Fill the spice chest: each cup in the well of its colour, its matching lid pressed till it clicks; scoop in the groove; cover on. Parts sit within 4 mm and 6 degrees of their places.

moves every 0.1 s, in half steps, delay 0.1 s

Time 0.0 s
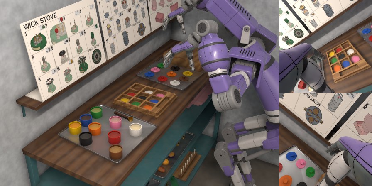C530 R549670711500600500409500541096t515488623i521606624m504606625r487607622e616650755 L546669595500600500591500460096t515512623i521394624m504394625r487393622e588679543

hold
R500494500e494504499 L500496500
R502482499e486508497 L502484499e502484499
R502468499e482502495 L502468499e506468498
R502454499501500502500e482492491 L502454499501500502500e508452497
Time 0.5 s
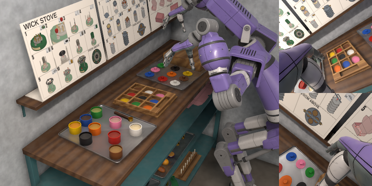C530 R549667711500600500409500541096t515488623i521606624m504606625r487607622e615651755 L546667594500600500591500460096t515512623i521394624m504394625r487393622e588678543

R502446499e484482487 L503446501e509442496
R500448500e487478487 L502446499e511442498
R500452500e489476488 L500452500e509446496
R500456500e493474490 L498458501e509452496
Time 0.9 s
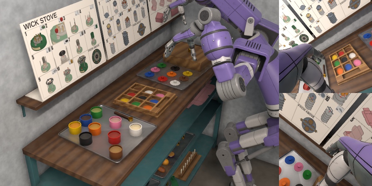C530 R549656711499600500409499541096t515488623i521606624m504606625r487607622e611647752 L547655594500600500591501459096t515512623i521394624m504394625r487393622e590666542

R500458500e493474490 L498458501e508452497
R500456500e492474488 L500454500e508448497
R498458501e492474488 L500456500e508450497
R498456501e491474487 L500454500e509448496
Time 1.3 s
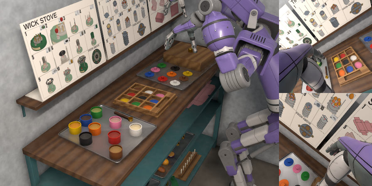C530 R549647711499600500409499541096t515488623i521606624m504606625r487607622e610642750 L546646594500600500591501459096t515512623i521394624m504394625r487393622e592656542

R497462499e493476490 L498462501e508454497
R497474499499500498500e499476496 L498474501500500500500e503466498
R498492501e499490498 L498490501
Re500498500
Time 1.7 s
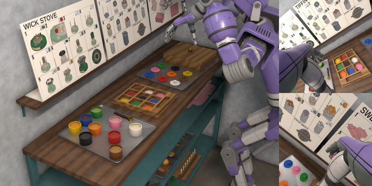C530 R549640711500600500409500541096t515488623i521606624m504606625r487607622e609636748 L546639595500600500591500459096t515512623i521394624m504394625r487393622e593646541

hold
hold
hold
hold
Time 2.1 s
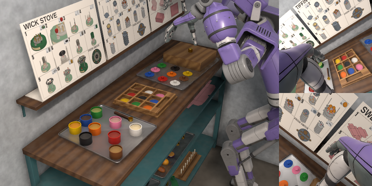C530 R549640711500600500409500541096t515488623i521606624m504606625r487607622e609636748 L546639595500600500591500459096t515512623i521394624m504394625r487393622e593646541

B500502500
B500505499
L499500498 B500509499
L498500497499500498500 B500513499
B500517498
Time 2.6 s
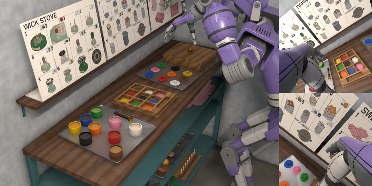C530 R548640710500600500409500541096t515488623i521606624m504606625r487607622e608636747 L545639593500600500591500459096t515512623i521394624m504394625r487393622e592646540

B500521497
B500524497
B500527497
B500530496
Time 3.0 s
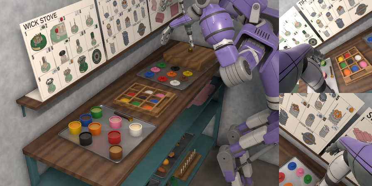C530 R545640703500600500409500541096t515488623i521606624m504606625r487607622e605636740 L541639586500600500591499459096t515512623i521394624m504394625r487393622e589645532

L500500500 B500532496
B500535496
B500536496
B500538495
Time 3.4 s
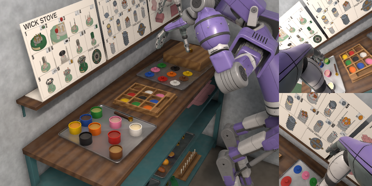C530 R540640692500600500409500542096t515488623i521606624m504606625r487607622e601636728 L535639575500600500591500458096t515512623i521394624m504394625r487393622e582645521

B501538495
B501539495
B500539496
B500539496
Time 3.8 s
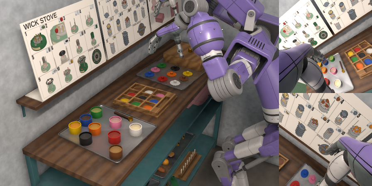C530 R534640678500600500410500544096t515488623i521606624m504606625r487607622e595636714 L527639562500600500590500456096t515512623i521394624m504394625r487393622e573645507

B500538495
B500538495
B500536496
B500534496
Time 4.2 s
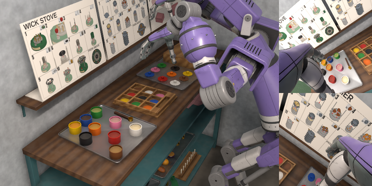C530 R528640665500600500411500545096t515488623i521606624m504606625r487607622e590636700 L519639549500600500589500455096t515512623i521394624m504394625r487393622e564645493

B500532496
B500529496
B500527497
B500524497
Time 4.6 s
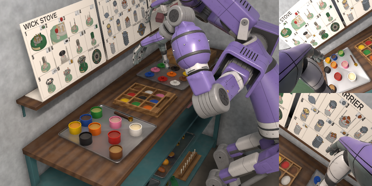C530 R522640654500600500411500546096t515488623i521606624m504606625r487607622e585636688 L513639538500600500589500454096t515512623i521394624m504394625r487393622e557645482

B500521497
B500517498
B500513499
B500509499
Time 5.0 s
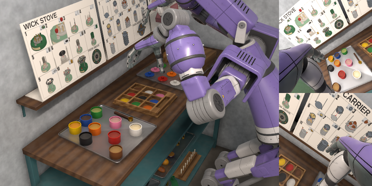C530 R519640647500600500412500547096t515488623i521606624m504606625r487607622e581636681 L508639531500600500588500453096t515512623i521394624m504394625r487393622e552645475

B500505499
L501500502
hold
hold
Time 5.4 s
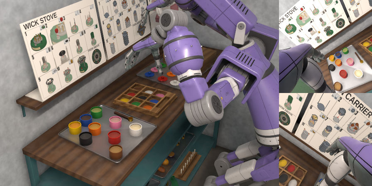C530 R518640645500600500412500547096t515488623i521606624m504606625r487607622e580636678 L507639529500600500588500453096t515512623i521394624m504394625r487393622e551645472

hold
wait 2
Li501500500r500507501
Li502500500m501500500r500533498
Lm502500500r502562474
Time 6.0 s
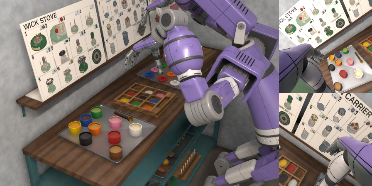C530 R518640645500600500412500547096t515488623i521606624m504606625r487607622e580636678 L507639529500600500588500453096t515512623i521394624m504394625r487394622e551645473

Li502500500r502556453
Lr504532449
Lr502508471
hold
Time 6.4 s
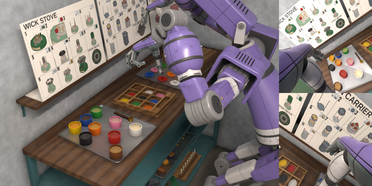C530 R518640645500600500412500547096t515488623i521606624m504606625r487607622e580636678 L507639529500600500588500453096t515512623i524395624m506394625r490459579e551645473

Lr500500495
hold
Ri501500500r500494501
Ri502500500m501500500r500467498
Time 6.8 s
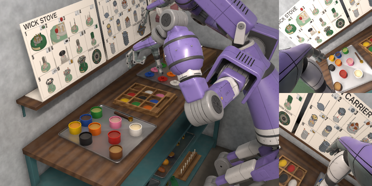C530 R518640645500600500412500547096t515488623i521606624m504606625r487607622e580636678 L507639529500600500588500453096t515512623i524395624m506394625r490460567e551645473

Rm502500500r502438474
Ri502500500m502500500r502444453
Rr504468449
Rr502492471
